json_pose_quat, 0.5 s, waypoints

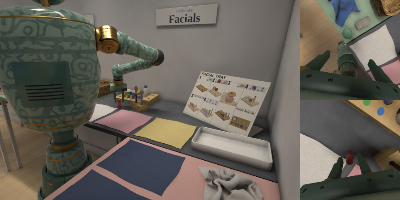R 345 -309 55, 6 -1 -100, 0 -100 1, 41. L 343 59 228, 0 0 -100, 0 -100 0, 110. Base. Camera -855 -193 448, 91 -26 -31, -27 -96 1
{"right": {"position": [0.345, -0.309, 0.055], "rotation": [0.003, 1.000, 0.001, 0.030], "gripper": 0.041}, "left": {"position": [0.343, 0.059, 0.228], "rotation": [0.000, -1.000, 0.000, 0.000], "gripper": 0.110}, "base": [0.000, 0.000, 0.000]}

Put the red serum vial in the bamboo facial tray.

{"right": {"position": [0.346, -0.309, 0.031], "rotation": [0.003, 1.000, 0.001, 0.031]}, "left": {"position": [0.343, 0.059, 0.227]}}
